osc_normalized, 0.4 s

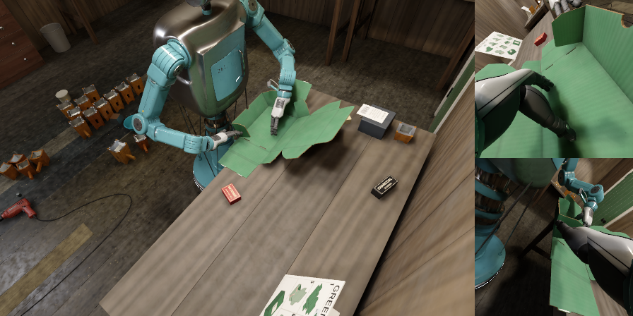R 260 -227 815, 4 21 -98, 18 96 21, 27, tips 55 104 74, 26 141 100, 4 152 104. L 377 31 816, 1 0 -100, -29 96 -1, 96, tips 15 13 123, 21 -106 124, 4 -105 125. Base. Camera 876 -799 1804, -43 45 -79, 79 60 -9

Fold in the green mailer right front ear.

[-0.005, 0.182, -0.031, 0.000, 0.000, 0.000, 0.39, 0.000, 0.000, 0.000, 0.000, 0.000, 0.000, 0.007, -0.001, -0.001, 0.000, 0.000, 0.000, 0.000, 0.000, 0.000, -1.00, 0.000, 0.000, 0.000, 0.000, 0.000, 0.000, -0.001, -0.006, 0.002, 0.000, 0.000, 0.000]
